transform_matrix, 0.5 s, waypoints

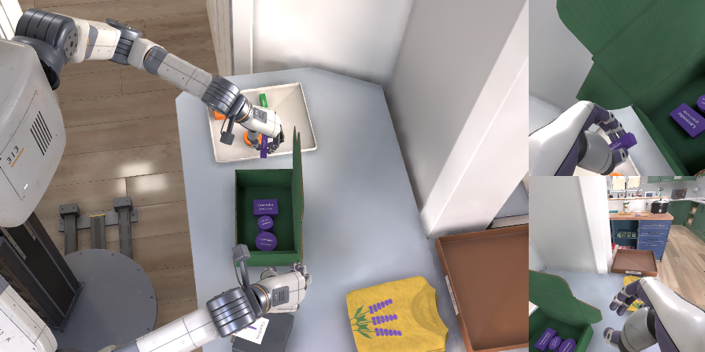R 636 -17 1140, -19 59 -79, 95 31 -1, 26, tips 15 26 124, 23 67 125, 6 67 125, -10 40 67, -22 39 60. L 490 356 977, 0 0 -100, -97 -26 0, 12, tips 15 -33 124, 24 -59 125, 6 -60 125, -10 -43 56, -22 -42 51. Base. Camera 717 -521 2443, -12 47 -87, 96 28 2
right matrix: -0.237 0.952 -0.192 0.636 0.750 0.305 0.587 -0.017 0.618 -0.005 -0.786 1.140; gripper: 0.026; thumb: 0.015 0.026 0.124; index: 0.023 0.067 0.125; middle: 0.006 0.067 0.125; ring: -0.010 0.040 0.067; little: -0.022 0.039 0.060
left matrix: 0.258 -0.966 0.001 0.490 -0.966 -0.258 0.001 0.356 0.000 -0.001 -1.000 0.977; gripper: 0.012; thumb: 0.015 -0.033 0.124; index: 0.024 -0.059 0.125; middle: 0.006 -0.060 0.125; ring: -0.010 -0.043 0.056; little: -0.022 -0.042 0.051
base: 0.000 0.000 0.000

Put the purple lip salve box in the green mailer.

right matrix: -0.237 0.952 -0.192 0.636 0.749 0.305 0.588 -0.017 0.618 -0.005 -0.786 1.140; gripper: 0.025; index: 0.023 0.067 0.126; ring: -0.010 0.040 0.066; little: -0.021 0.039 0.060
left matrix: 0.301 -0.954 -0.001 0.527 -0.954 -0.301 -0.001 0.247 0.001 0.002 -1.000 0.964; gripper: 0.000; thumb: 0.017 -0.047 0.120; index: 0.023 -0.051 0.123; middle: 0.006 -0.054 0.122; little: -0.021 -0.041 0.051
